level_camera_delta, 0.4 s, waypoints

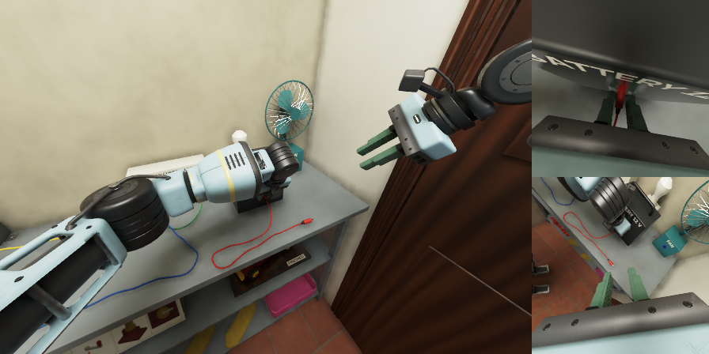R 213 170 339, -49 77 42, 8 -44 90, 28. L -8 379 470, -21 87 45, 90 -1 44, 21. Base. Camera 1294, 0 54 84, 100 0 0

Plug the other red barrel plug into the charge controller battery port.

R500500501 L520457472501521501508 B500500500
